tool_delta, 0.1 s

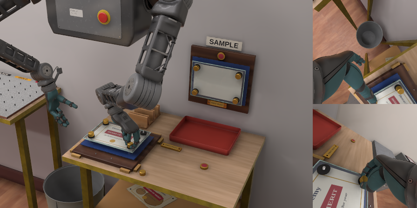R -92 952 1433, 0 100 -1, 76 -1 -65, 14, tips 14 32 124, 24 60 125, 6 62 125, -10 43 56. L -361 931 1619, 78 50 -37, 45 -87 -21, 96, tips 15 12 123, 24 -106 124, 6 -106 125, -10 -41 66. Base. Camera 1025, 1 47 88, 100 -1 0

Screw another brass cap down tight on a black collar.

R500500498500500501486t505521493i498488496m500490496r500500500 L500500500t500500500i500500501m500500500r500500500 B500500500
